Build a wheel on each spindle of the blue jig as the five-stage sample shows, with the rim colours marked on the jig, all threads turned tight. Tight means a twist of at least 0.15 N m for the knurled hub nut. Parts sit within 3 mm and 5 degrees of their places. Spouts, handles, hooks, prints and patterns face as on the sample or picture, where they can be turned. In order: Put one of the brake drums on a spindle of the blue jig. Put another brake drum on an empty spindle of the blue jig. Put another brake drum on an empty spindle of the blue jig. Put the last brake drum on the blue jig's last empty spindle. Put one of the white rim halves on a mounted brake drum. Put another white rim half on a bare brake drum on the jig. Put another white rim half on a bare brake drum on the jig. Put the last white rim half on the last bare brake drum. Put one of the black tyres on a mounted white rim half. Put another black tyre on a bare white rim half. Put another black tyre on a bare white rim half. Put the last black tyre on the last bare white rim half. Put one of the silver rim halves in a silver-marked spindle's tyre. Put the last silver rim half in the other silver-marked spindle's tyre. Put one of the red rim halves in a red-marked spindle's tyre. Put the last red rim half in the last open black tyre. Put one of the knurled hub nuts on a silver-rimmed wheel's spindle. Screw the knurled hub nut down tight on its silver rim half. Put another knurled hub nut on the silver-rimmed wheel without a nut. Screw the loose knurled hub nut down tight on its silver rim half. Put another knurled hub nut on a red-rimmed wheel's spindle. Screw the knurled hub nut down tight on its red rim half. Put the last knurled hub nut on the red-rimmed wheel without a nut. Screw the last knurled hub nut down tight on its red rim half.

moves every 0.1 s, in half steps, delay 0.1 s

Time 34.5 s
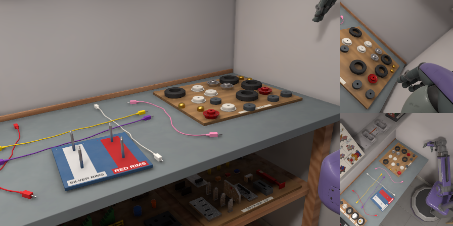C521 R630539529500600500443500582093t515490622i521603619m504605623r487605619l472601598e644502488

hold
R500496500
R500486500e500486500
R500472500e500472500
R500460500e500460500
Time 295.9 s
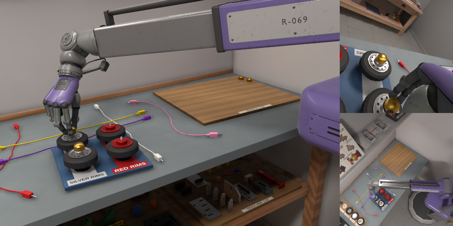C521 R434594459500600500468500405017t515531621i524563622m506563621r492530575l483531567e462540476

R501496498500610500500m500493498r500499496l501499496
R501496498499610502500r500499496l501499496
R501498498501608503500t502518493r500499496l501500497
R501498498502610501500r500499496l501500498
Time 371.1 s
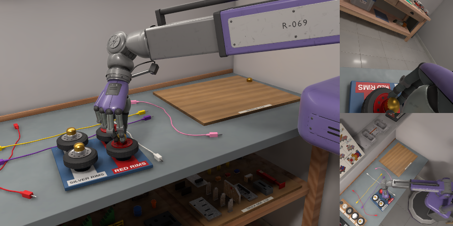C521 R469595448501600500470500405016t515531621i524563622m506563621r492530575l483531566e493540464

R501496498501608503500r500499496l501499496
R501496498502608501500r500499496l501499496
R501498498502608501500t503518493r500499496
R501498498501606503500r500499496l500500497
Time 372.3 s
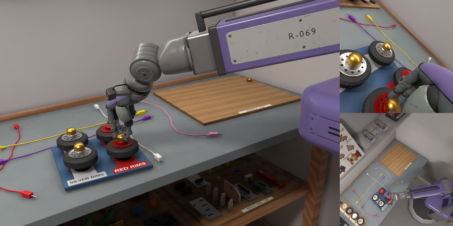C521 R469595447500600499443501582016t512531621i524562622m506563622r492529565l483531557e514539424

R501498503503606499500t508518494
R501498503501608498500
R501496503501606498500t512518494i498493498
R499496502501608498500t514517494i498492498
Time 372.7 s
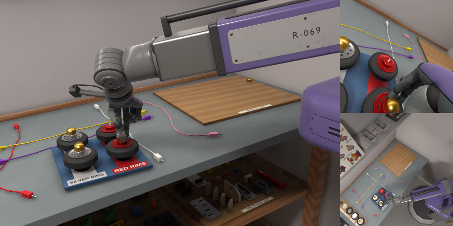C521 R469595447499600499515501599014t508533621i524562622m506562622r492529564l483531556e496539417

R499496502501608498500t516517493
R501498503499600497500t509510497i499495499m500496498r500500499
R498496503499582497500t501500500i500499500m500501500r500500499
R498496503499558497500t500499500i500500499r499500500l499500500
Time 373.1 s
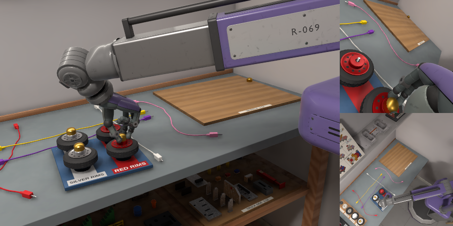C521 R470595447499600500576501565013t507533620i525562622m506561622r492529564l483531556e478540422

Rt502498500i500500499m500501500r499500500l499500500
R501498503498508499500t502499500i500501500m500501500r500500499l501500500
R502496501500502500500t502499500i500501500m500501500r501500500l501500500
Rt501496500i500504500m500504500
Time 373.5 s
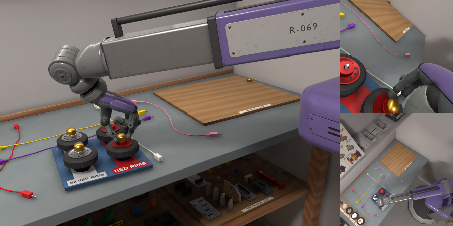C521 R469595448500600500586500550019t507530621i525564622m506564622r492529564l483531556e472540426

Rt501496500i500503500
R502498501500490500500t501497500i500501500l500500501
R502500501500468500500t504498501i499501501r499501505l500500506
R503500499500442500500t505499501i499502501m500501501r499501506l500499507
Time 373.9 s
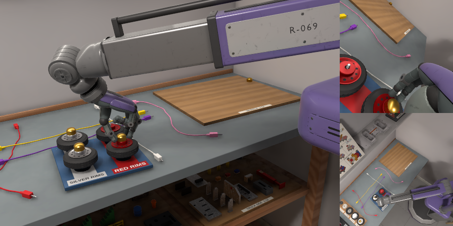C521 R469595448500600500584500555026t508526621i525566622m506568622r493529565l483531557e472540426

R503498499499420502500t505500501m500501501l499501507
R503498499499404502500i500502500m500501500r499501503l500501504
R502498501502398501500t502500500m500501500r499501503l500501503
R502498501502406501500t502503500i500497500m500496500r499501506l500502507
